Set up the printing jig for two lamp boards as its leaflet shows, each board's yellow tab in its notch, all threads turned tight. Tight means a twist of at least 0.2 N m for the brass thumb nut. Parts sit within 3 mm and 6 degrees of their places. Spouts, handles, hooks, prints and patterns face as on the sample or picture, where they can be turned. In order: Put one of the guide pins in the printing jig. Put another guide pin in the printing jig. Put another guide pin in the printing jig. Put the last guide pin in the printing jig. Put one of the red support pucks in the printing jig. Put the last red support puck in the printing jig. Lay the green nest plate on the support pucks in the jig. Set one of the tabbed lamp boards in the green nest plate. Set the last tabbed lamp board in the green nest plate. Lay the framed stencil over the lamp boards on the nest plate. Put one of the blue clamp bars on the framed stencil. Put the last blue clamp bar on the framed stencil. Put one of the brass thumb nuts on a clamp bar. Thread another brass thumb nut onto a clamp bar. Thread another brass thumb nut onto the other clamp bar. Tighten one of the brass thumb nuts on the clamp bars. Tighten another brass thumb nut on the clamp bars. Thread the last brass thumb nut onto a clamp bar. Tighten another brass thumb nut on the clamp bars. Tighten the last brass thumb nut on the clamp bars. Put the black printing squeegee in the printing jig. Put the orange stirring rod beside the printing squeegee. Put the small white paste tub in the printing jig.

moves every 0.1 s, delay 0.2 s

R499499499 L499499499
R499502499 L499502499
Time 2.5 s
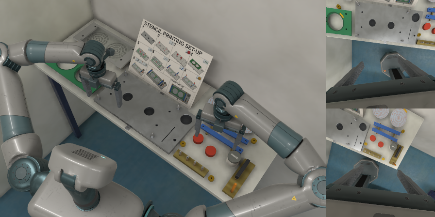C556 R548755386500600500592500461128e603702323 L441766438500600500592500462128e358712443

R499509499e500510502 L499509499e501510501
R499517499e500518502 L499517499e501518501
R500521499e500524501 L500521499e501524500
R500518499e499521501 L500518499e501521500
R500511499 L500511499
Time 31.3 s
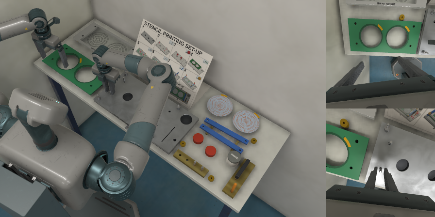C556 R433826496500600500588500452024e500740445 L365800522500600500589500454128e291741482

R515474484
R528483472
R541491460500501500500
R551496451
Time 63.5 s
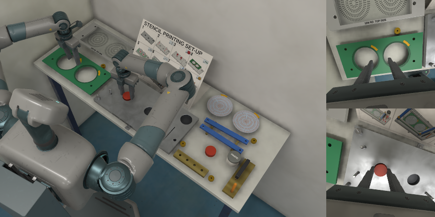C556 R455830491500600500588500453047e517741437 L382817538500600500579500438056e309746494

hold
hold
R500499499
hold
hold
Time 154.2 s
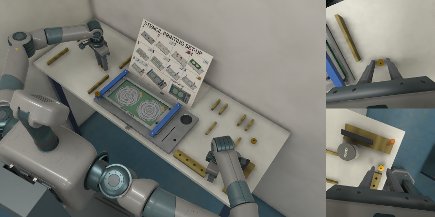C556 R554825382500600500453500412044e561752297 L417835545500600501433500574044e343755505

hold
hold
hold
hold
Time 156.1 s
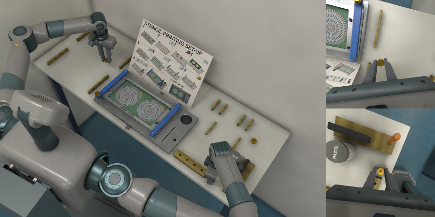C556 R554836382500600500453500412026e562752299 L427817540500600501401500517026e349746506

L522497486500454500500
R499499499500500500491 L521499487500454500500
L522499487500454500500
L521499487500454500500
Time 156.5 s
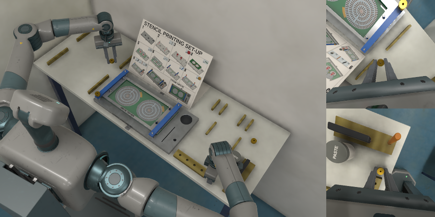C556 R554836382500600500453500412026e562752299 L435816536499600500406499465026e355744506

L522499486500454499500
L521500486500454499500
L522501486500455500500
L520503488500459500500
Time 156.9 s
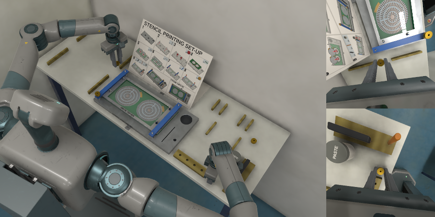C556 R554836382500600500453500412026e562752299 L443816531500600500443500418026e361744506

L518505489500463500500
L512505492500472500500
L508504494500481500500
L503502497500489500500
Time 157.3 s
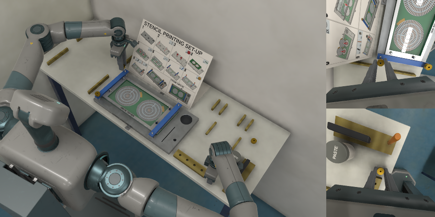C556 R554836382500600500453500412026e562752299 L449818528499600500477500403026e367745506

hold
hold
hold
hold
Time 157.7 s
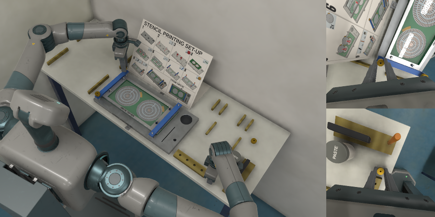C556 R554836382500600500453500412026e562752299 L450818527499600500486500401026e368745505

L499499499
L500500500501500499500
L500502500
L500504500
L499504500
L499504499
L499504499
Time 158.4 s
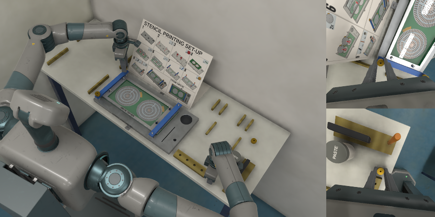C556 R554836382500600500453500412026e562752299 L450819527500600500486500401026e368746506

L499505499
L499505500
L499505500
L499504499
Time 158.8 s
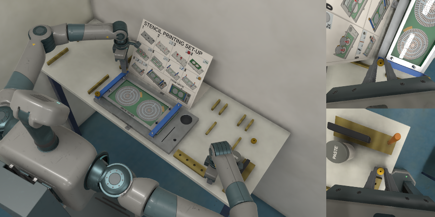C556 R554836382500600500453500412026e562752299 L450821527500600501486501401026e368747506

hold
L499501499
hold
hold
R499493500
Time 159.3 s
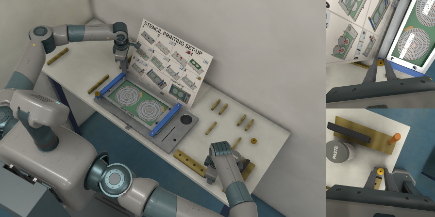C556 R554836382500600500453500412026e562752299 L450822528500600500486500401025e368747506

R498486502500498500500
R496472508501494500500
R492462517500488500500
R487456532500478500500
R482457545500468500500e519477551
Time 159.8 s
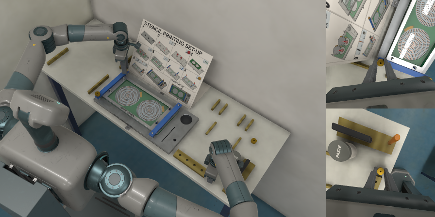C556 R553830383500600501456500410026e562751300 L450822528500600500486500401025e368747506

R479467555500460500500e521472564
R476479561500456500500e519470573
R475489564500454500500e515472578
R475495565500453500500e510476580
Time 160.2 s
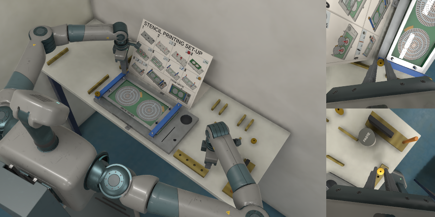C556 R547817401499600500498500400026e569743319 L450822528500600500486500401025e368747506

R474497566501453500500e504478581
R474499566501453500500
R474499566501453500500
R474499565501453500500
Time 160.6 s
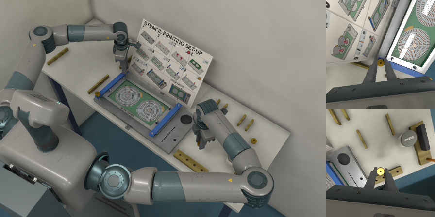C556 R539816423499600499550500414026e571735345 L450822528500600500486500401025e368747506

R474499566501453500500e487494575
R474499565501453500500e483495573
R474499566501452500500e480496570
R475498565501453500500
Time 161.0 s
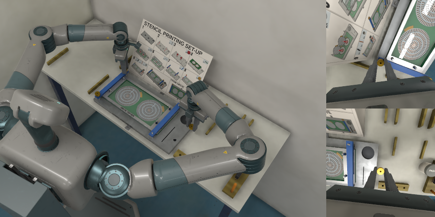C556 R531816442499600499585500447026e567732370 L450822528500600500486500401025e368747506

R477499560501456500500
R479500553501461500500
R484504540501470500500
R489507527501480500500
